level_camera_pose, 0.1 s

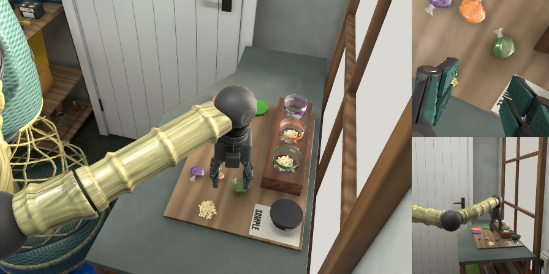R 66 706 554, 2 100 1, 100 -2 -7, 61. Camera 1631, 0 71 70, 100 -1 0
R517677388502600501600498493061

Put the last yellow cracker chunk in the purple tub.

R506682383501600501600499499061
